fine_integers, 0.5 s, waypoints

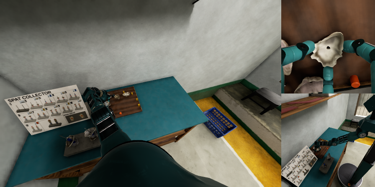R 615 261 31, 4 2 -100, -82 57 -2, 49, tips 0 -32 152, 29 17 152, -28 16 153. Base. Camera 107 -7 745, 64 -6 -77, -10 -100 0
61479,26129,3146,-14442,27431,27,4892,0,-3249,15237,2871,1657,15202,-2827,1632,15254,0,0,0

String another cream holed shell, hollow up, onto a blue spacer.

61479,26129,3346,-14499,27537,-13,2856,0,-2679,15126,2414,1367,15082,-2172,1285,15083,-9,-2,-1
